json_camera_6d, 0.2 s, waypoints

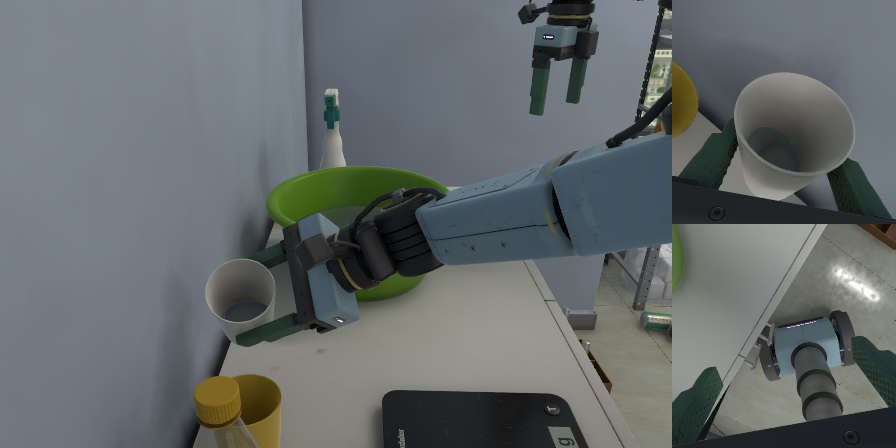R 366 -204 907, 2 91 42, 74 -29 60, 110. L -100 89 605, -86 39 32, -20 -85 49, 68. Camera 1345, -2 -91 -42
{"right": {"position": [0.366, -0.204, 0.907], "rotation": [-0.670, -0.304, 0.677, 0.742, -0.294, 0.603], "gripper": 0.110}, "left": {"position": [-0.100, 0.089, 0.605], "rotation": [-0.464, -0.357, -0.811, -0.198, -0.850, 0.488], "gripper": 0.068}}

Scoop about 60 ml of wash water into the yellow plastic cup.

{"right": {"position": [0.366, -0.204, 0.908], "rotation": [-0.670, -0.305, 0.677, 0.742, -0.293, 0.603], "gripper": 0.110}, "left": {"position": [-0.102, 0.091, 0.600], "rotation": [-0.455, -0.357, -0.816, -0.200, -0.852, 0.484], "gripper": 0.058}}
